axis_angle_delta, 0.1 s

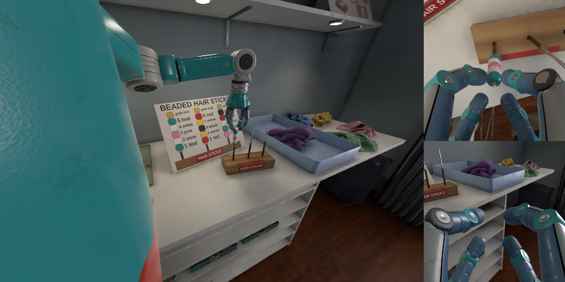R 320 -29 146, 85 53 -1, 38 -61 -70, 30, tips 0 -22 123, 22 0 123, 0 21 123, -22 0 123. L 467 454 203, 1 1 -100, 96 28 1, 23, tips 0 18 123, 18 0 123, 0 -18 123, -18 0 123. Base. Head 58 28. Camera 124 78 406, 47 75 -47, 85 -53 0

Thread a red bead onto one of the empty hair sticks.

right position: 0.0 0.0 0.0; gripper: 2.9; thumb: 0.0 0.0 0.0; index: 0.0 0.0 0.0; middle: 0.0 0.0 0.0; ring: 0.0 0.0 0.0
left position: -2.4 0.5 2.7; rotation: 0.00 0.08 1.00 0.5; gripper: 2.5; thumb: 0.0 0.1 0.0; index: 0.2 0.0 0.0; middle: 0.0 -0.1 0.0; ring: -0.1 0.0 0.0
base: 0.0 0.0 0.0
